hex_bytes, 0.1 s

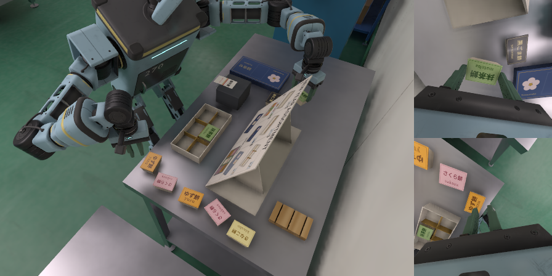R -232 710 478, 2 100 -2, -97 1 -24, 20. L 378 732 780, 1 100 0, -57 0 82, 71. Base. Camera 1677, 0 80 60, 100 0 0

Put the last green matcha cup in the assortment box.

800800800800800800D0688C8DD78F7FD80394E680800800800
